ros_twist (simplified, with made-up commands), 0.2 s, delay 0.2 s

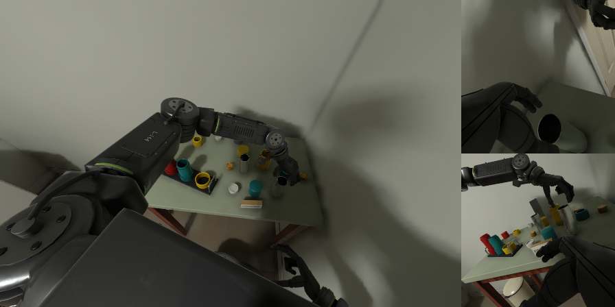R 198 -87 102, -17 92 -34, 98 18 0, 76, tips 13 -5 104, 20 84 105, 5 84 105, -8 34 56, -18 33 50. L 482 -48 134, 0 0 -100, 14 99 0, 57, tips 13 -5 105, 20 -74 105, 6 -74 105, -8 -34 55, -18 -33 50. Base. Head 23 52. Camera 122 29 677, 57 24 -78, 39 -92 0

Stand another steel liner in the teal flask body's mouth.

right_twist: {linear: {x: 0.000, y: 0.000, z: 0.000}, angular: {x: 0.00, y: 0.00, z: 0.00}}
right_gripper: {position: 0.076}
right_thumb: {thumb_x: 0.000, thumb_y: 0.000, thumb_z: 0.000}
right_index: {index_x: 0.000, index_y: 0.000, index_z: 0.000}
right_middle: {middle_x: 0.000, middle_y: 0.000, middle_z: 0.000}
right_ring: {ring_x: 0.000, ring_y: 0.000, ring_z: 0.000}
right_little: {little_x: 0.000, little_y: 0.000, little_z: 0.000}
left_twist: {linear: {x: 0.003, y: 0.000, z: -0.011}, angular: {x: 0.02, y: -0.03, z: -0.05}}
left_gripper: {position: 0.042}
left_thumb: {thumb_x: 0.000, thumb_y: -0.013, thumb_z: 0.000}
left_index: {index_x: 0.000, index_y: 0.021, index_z: 0.000}
left_middle: {middle_x: 0.000, middle_y: 0.020, middle_z: 0.000}
left_ring: {ring_x: 0.000, ring_y: 0.000, ring_z: 0.000}
left_little: {little_x: 0.000, little_y: 0.000, little_z: 0.000}
cmd_vel: {linear: {x: 0.000, y: 0.000}, angular: {z: 0.00}}
head: {pan: 0.00, tilt: 0.00}
